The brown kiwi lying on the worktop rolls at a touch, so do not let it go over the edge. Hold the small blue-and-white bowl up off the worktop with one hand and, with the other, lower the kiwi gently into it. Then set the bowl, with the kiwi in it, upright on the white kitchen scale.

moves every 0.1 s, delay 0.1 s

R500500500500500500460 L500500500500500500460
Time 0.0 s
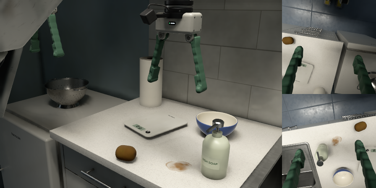C518 R521547410500600500424500565124e491461344 L425537469500600500424500565124e355452495

R502501502500501500460 L501502500499498501500
R506503506501502501460e500499506 L503506499498495501500
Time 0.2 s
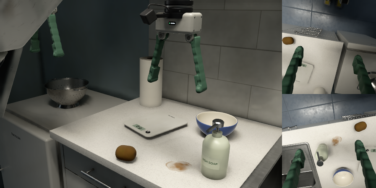C518 R521547410500600500424500565123e491461343 L425537469500600500424500565118e355452495

R511504512502504502460e499498511 L506512498497492502500
R515505516503505503460e502500515 L509516497496489503500
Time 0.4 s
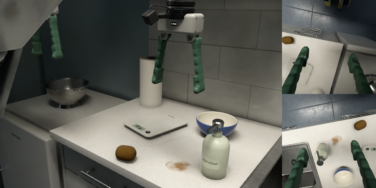C518 R523548413499600501426498568092e491461346 L426540468498600497420500560084e357454496

R519505518504507504460e506504516 L511519497495485504500
R521505518504508504472 L513521496494483503500e514515507
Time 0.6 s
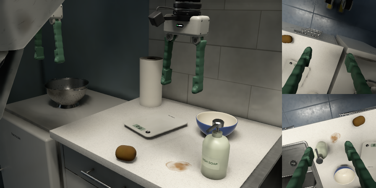C518 R526549415497600503429495570071e491461348 L427543468496600495416500554084e359456496

R522505517504508504500 L513522495493482503500e511516509
R522504517505508504500 L513521495492482503500
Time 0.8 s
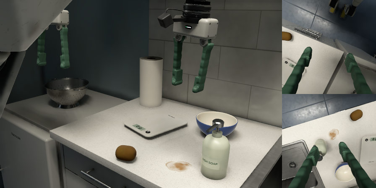C518 R531550419493600506433491574050e493462352 L430548467495599490409500543084e362459498

R522502516505508503500 L514521495492483502500
R522502514505508503500 L515521495493483501500
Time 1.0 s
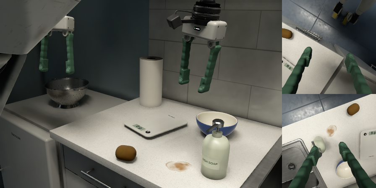C518 R535551423491599510438486577050e495465355 L433552466494598483405499530084e365463500

R521503513505508503500 L515521494493482501500
R521503512506508503500 L515521494492482500500
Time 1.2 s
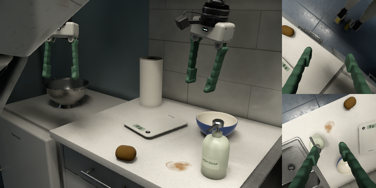C518 R540551425489598514443482580050e497467358 L436557464495597478402500518084e368469504

R521503512506508503500 L516521494492482500500
R520504512505509503500 L517520494492482499500
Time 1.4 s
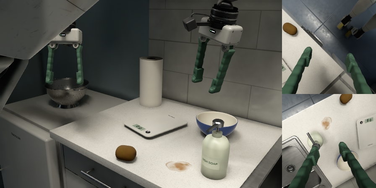C518 R545552428488597519449477583050e498469360 L440561463499596471400500504084e369475508

R520506512505509502500 L518520493492483499500
R520507512506508502500 L518521494492483498500
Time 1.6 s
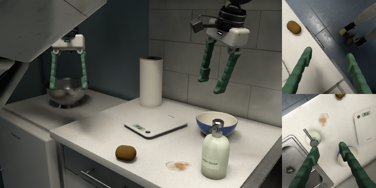C518 R549553430487596523455473585050e500472362 L443565461503594466400500491084e370481512

R519509511506508502500 L519521493492482498500
R518511511506508502500 L520521493492482497500
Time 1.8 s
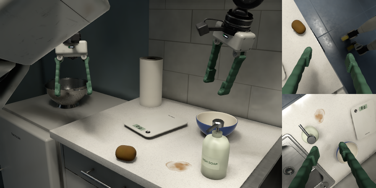C518 R554555433487595529462468587050e503477364 L448571460510591460403499475084e371492518

R518513513506508502500 L521521492493482497500
R518516514506509502500 L521521492493482496500
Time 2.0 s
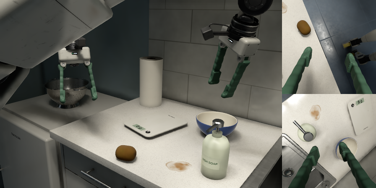C518 R558558436487593534467464587050e505481364 L453576458517589457407500462084e371499521

R517519516506509501500 L522522492493482496500
R516523516506508501500 L523522492493482495500
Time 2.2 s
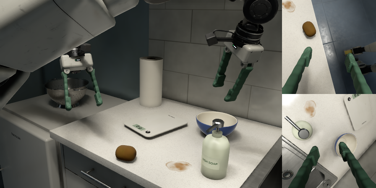C518 R561561438488592537472461588050e506483365 L456579457523587456411500453084e371502522

R515526518506508501500 L525522491493483495500
R514530520507508501500 L525523490494483494500
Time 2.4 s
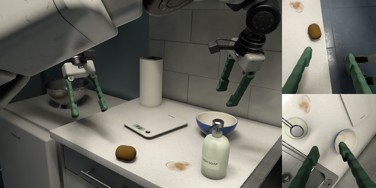C518 R565567443489590543479456587050e510491365 L462585454533583455420499440084e371513525

R514534522507508501500 L526524490495482494500
R513538523507509501500 L527524489495482494500
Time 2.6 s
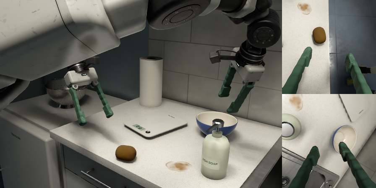C518 R567572446491588546483453587050e511494365 L466589453540580456426500432084e372516525

R511539524506508500500 L526522490495484494500e505536496
R509538522505507500500 L523520491496485494500
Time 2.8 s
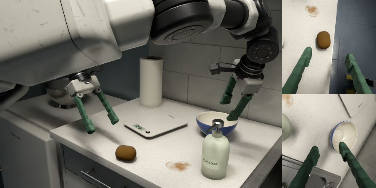C518 R570581451493586551489449585050e513500365 L472594450549577459436500423084e373523524

R506531519504505500500 L518516493497488495500
R503524514504504500500 L512512495498492497500
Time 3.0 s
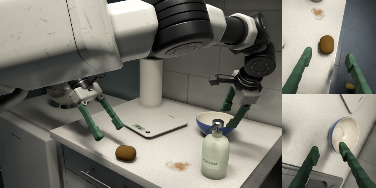C518 R572590457495584554494446584050e514509368 L478599448557573462445499416084e375533522

R502513509 L507506497499496498500
L502502498500498499500
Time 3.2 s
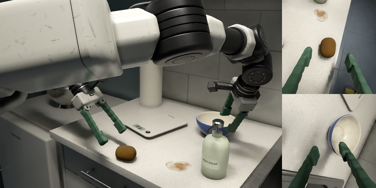C518 R572593458496583555495445583050e515510368 L479600448559572464448499415084e375534522

R500500501 L500500500
hold
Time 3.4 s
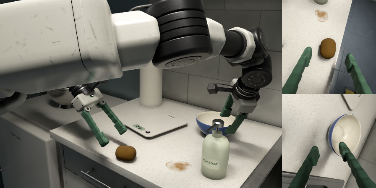C518 R572593459496583556495444583050e515512368 L479600447559572464449500414084e375535521

hold
hold
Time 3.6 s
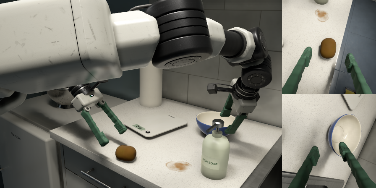C518 R572593459497583556495444583050e515512368 L479600447559572464449500414084e375535521

R499506505 L505505498500501500500
R499513510 L510511495
R499520515 L515517492500502499500
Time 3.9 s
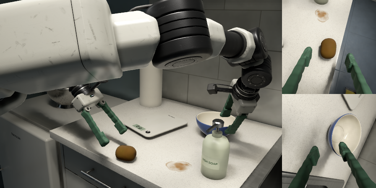C518 R572595460496583556495444583050e515513370 L481602447559572464448500414084e377536520

R500523518 L518520492501502499500
R499524518 L517521491
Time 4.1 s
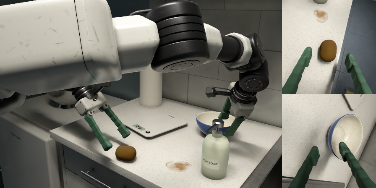C518 R572598463496583556495444583050e515515372 L483604446559572463447500415084e378538518

R499521515 L515518491500500500500
R500515510 L510513493
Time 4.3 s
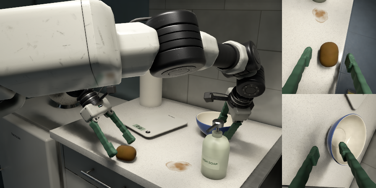C518 R572605467496583556495444583050e514520379 L488610443559572463446500416084e382541513

R500508506 L506508496
R500503503
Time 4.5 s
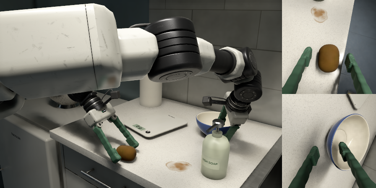C518 R572607469496583556495444583050e513521380 L489612442558572463446500416084e383542512

hold
hold
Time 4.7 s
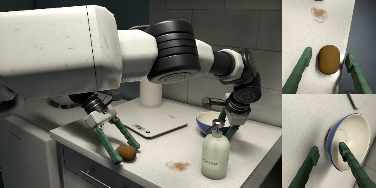C518 R572608470496583556495444583050e513522381 L490613442559572463447500416084e383542511

hold
R500500499500500500460 L501500500500500500461
R500500500500500500460
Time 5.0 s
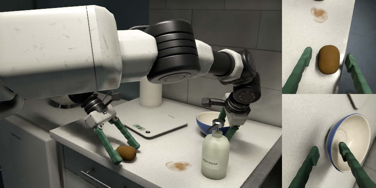C518 R572608470497583556495444583050e513522380 L490613442559572463447500415084e383542511

R500500500500500500460
hold
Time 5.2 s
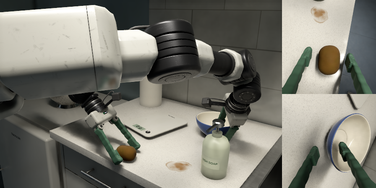C518 R572608470497583556495444583048e513522381 L490613442559572463447500415081e383542511

R500500500500500500460
R500500500500500500470
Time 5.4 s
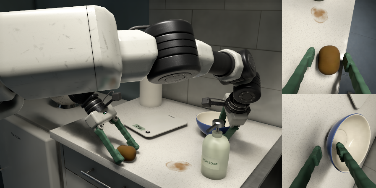C518 R572608470497583556495444583023e513522381 L490613442559572463447500415056e383542511

hold
L500500500500500500493
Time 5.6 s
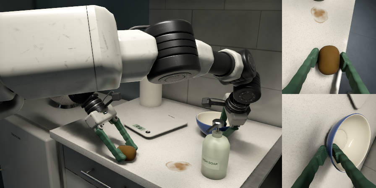C518 R572608470497583556495444583007e513522381 L490613442559572463447500415049e383542511

hold
hold
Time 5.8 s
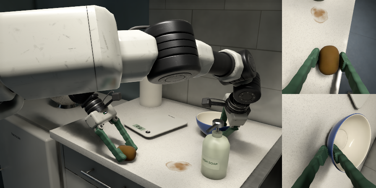C518 R572608469497583556495444583006e513522381 L490613442559572463447500415047e383542511

hold
hold
hold
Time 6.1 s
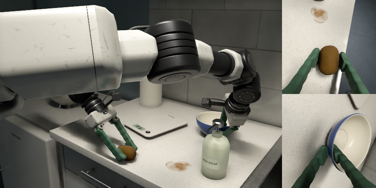C518 R572608470497583555495444583005e513522381 L490613442559572463447500415047e383542511

hold
R500498500
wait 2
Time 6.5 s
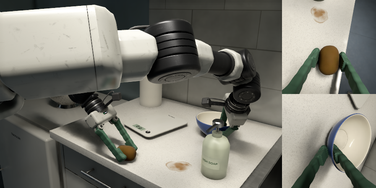C518 R572608470497583555495445583005e513522381 L490613442559572463447500415047e383542511

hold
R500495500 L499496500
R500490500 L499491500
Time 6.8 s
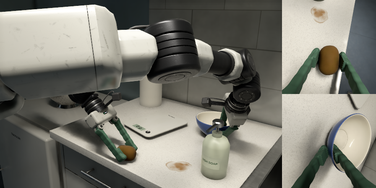C518 R572608470497583555495445583005e513522381 L490613442559572463447500415047e383542511

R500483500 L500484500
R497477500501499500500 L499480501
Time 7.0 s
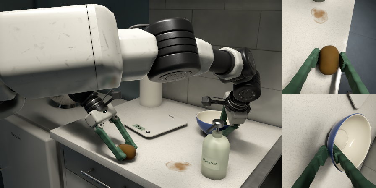C518 R572606470497583555495445583005e513520380 L490610442559572463447500415047e383540512

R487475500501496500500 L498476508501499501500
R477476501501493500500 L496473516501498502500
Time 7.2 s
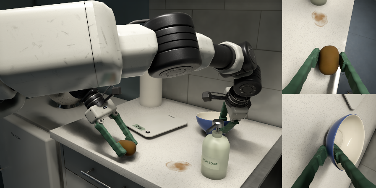C518 R571602470496583555495445583012e513518380 L490607442559572463447500415047e383539512

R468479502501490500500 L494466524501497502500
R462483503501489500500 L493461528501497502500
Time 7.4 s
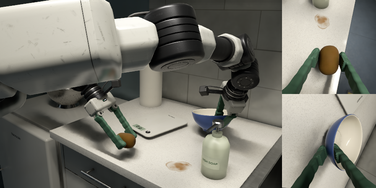C518 R565596470493583555489444582012e514512375 L489600446558573465448500414047e381532515

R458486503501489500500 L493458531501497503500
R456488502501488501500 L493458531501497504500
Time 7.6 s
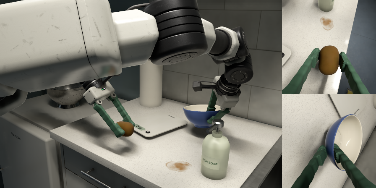C518 R557593471489583555482444581012e514509372 L488591453558574467450500413047e379526518

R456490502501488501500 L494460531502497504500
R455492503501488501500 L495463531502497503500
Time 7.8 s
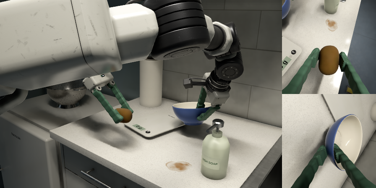C518 R547591471484583553475444579012e514507369 L486582460557576469452500412047e377519520

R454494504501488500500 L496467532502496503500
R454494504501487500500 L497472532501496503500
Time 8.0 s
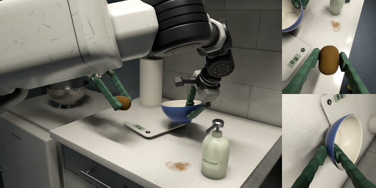C518 R538589472480583552468444577008e514505367 L486575466556578472455500411047e375513521

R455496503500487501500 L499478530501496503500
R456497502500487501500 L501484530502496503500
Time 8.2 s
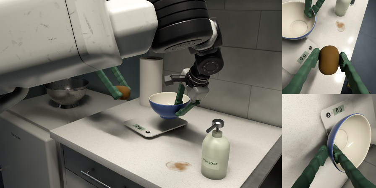C518 R530589473477583551463444574006e513504367 L485570471555579473457500410047e375511521

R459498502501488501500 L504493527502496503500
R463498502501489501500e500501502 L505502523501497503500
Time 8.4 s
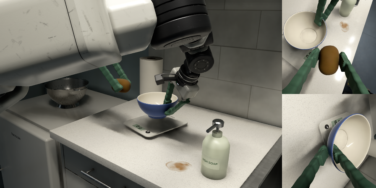C518 R519588474471583547454445570005e513502368 L486566479554581476460500408047e374507520

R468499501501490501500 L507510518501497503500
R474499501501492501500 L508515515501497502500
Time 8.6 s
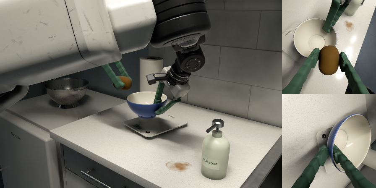C518 R513588474468583545450444567005e513503368 L487567483553582477461499408047e375507520

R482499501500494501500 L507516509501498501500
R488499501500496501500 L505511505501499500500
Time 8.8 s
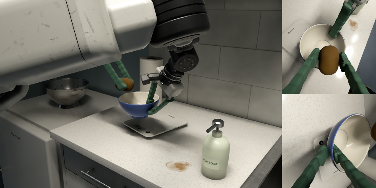C518 R507588475465583544446444563005e513503369 L488570486552583479463499407047e377507519

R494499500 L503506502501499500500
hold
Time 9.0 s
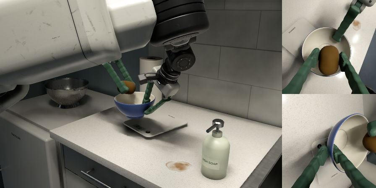C518 R504588475463583542445444562005e513502371 L490572487552583480464500407047e377509518

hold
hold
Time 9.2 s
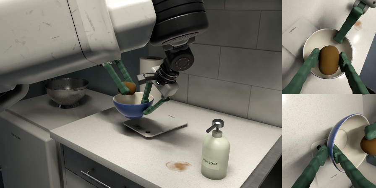C518 R504588475463583542444444562005e513502370 L490573488552583480464500407047e378509518

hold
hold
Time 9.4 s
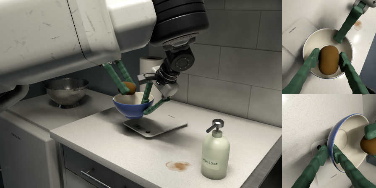C518 R504588475463583542444444562005e513502370 L490573487552583480464500407047e378509518

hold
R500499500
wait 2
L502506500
